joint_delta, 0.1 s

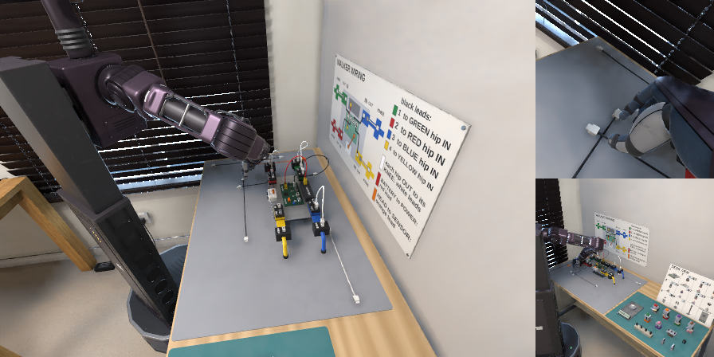R joints 14 75 -54 104 106 -32 -44, 330 -255 69, -19 18 -96, 68 74 0, 12, tips 12 22 104, 13 57 106, 6 37 62, -8 34 55, -19 34 49. Torso joints 714. Base. Camera -259 -829 646, 64 49 -60, 56 -82 -8

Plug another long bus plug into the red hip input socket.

R496457496457510482472501t500500500i500500500m499500500r500500500l501500500 B500500500
